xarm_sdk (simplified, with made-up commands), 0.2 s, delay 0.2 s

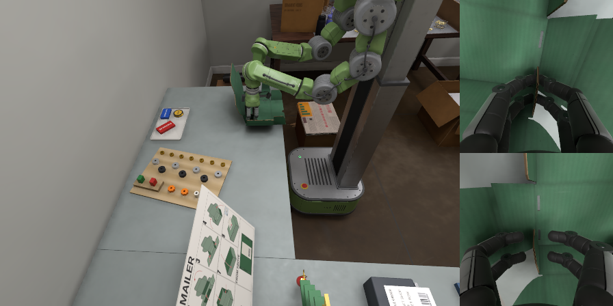R 459 -105 55, 12 0 -99, -1 100 0, 34, tips 18 -25 131, 18 25 130, -18 25 130, -18 -25 131. L 477 108 50, 5 3 -100, -15 99 3, 0, tips 19 6 145, 18 -5 146, -18 -10 145, -18 3 144. Base. Camera 450 1085 852, 11 -67 -73, -99 -7 -8
right.set_servo_cartesian([458.5, -105.0, 55.3, -179.8, 6.9, -179.4])
right.set_gripper_position(229)
right.move_thumb(18.1, -25.1, 130.9)
right.move_index(18.4, 24.9, 130.4)
right.move_middle(-18.4, 24.9, 130.4)
right.move_ring(-18.4, -24.7, 130.8)
left.set_servo_cartesian([477.4, 108.5, 50.1, 178.5, 3.4, -171.2])
left.set_gripper_position(0)
left.move_thumb(18.6, 6.4, 145.4)
left.move_index(18.4, -5.4, 145.6)
left.move_middle(-18.4, -9.5, 145.4)
left.move_ring(-18.4, 2.6, 144.1)
base.move(0.0, 0.0, 0.0)

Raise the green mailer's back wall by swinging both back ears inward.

right.set_servo_cartesian([439.7, -105.8, 46.7, -179.8, 0.3, -179.2])
right.move_index(18.4, 25.0, 130.3)
right.move_middle(-18.4, 25.0, 130.1)
right.move_ring(-18.4, -24.0, 130.8)
left.set_servo_cartesian([465.7, 107.1, 41.3, 180.6, 18.0, -169.0])
left.move_thumb(18.5, -24.4, 123.7)
left.move_index(18.4, 36.7, 109.8)
left.move_middle(-18.4, 32.6, 113.2)
left.move_ring(-18.4, -34.5, 114.0)
